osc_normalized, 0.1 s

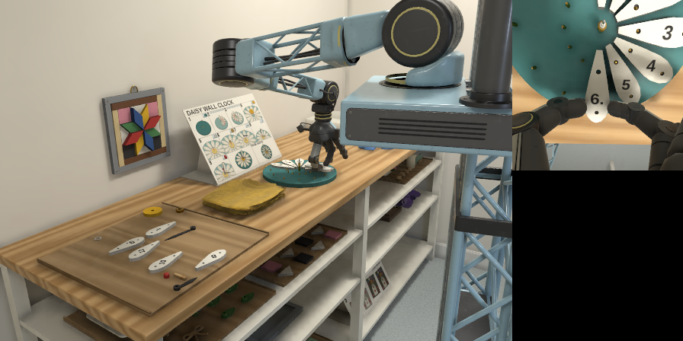R 399 -551 48, 0 -3 -100, -24 -97 3, 27, tips 0 -27 159, 30 124 158, 0 23 160, -30 124 158. Base. Camera 4 1023 583, 37 -87 -32, -93 -38 -3

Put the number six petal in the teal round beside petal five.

[0.001, -0.001, -0.007, 0.000, 0.000, 0.000, 0.84, 0.000, 0.000, 0.000, 0.000, 0.000, 0.000, 0.000, 0.000, 0.000, 0.000, 0.000, 0.000, 0.000, 0.000, 0.000]
